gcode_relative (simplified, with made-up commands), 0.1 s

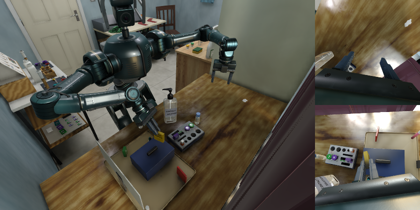R 428 -184 169, 55 14 -82, 26 -97 1, 11. L 475 297 233, 0 0 -100, 88 47 0, 78. Base. Camera 799 -509 744, -56 52 -65, 71 71 -5

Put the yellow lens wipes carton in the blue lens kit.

T1 G91 G1 X0.4 Y19.3 Z-3.6 A0.1 B-0.2 C10.2 S10.2
